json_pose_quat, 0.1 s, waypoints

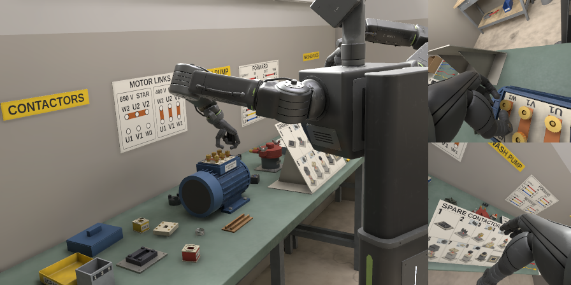R 383 -264 432, 0 0 -100, 100 0 0, 81, tips 13 -10 103, 18 89 104, 3 90 105, -11 90 102, -24 88 86. L 513 150 203, 4 17 -98, 21 96 18, 13, tips 14 -21 91, 14 -57 92, 6 -36 62, -8 -34 55, -18 -33 50. Base. Camera -792 933 599, 85 -48 -23, -50 -86 -7
{"right": {"position": [0.383, -0.264, 0.432], "rotation": [0.001, -0.707, -0.707, 0.001], "gripper": 0.081, "thumb": [0.013, -0.010, 0.103], "index": [0.018, 0.089, 0.104], "middle": [0.003, 0.090, 0.105], "ring": [-0.011, 0.090, 0.102], "little": [-0.024, 0.088, 0.086]}, "left": {"position": [0.513, 0.150, 0.203], "rotation": [0.009, 0.107, 0.990, 0.088], "gripper": 0.013, "thumb": [0.014, -0.021, 0.091], "index": [0.014, -0.057, 0.092], "middle": [0.006, -0.036, 0.062], "ring": [-0.008, -0.034, 0.055], "little": [-0.018, -0.033, 0.050]}, "base": [0.000, 0.000, 0.000]}

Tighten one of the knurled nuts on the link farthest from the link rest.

{"right": {"position": [0.384, -0.265, 0.432]}, "left": {"position": [0.513, 0.150, 0.193], "rotation": [0.009, 0.112, 0.990, 0.088], "gripper": 0.014, "thumb": [0.015, -0.021, 0.090], "index": [0.014, -0.058, 0.092], "middle": [0.006, -0.036, 0.061]}}
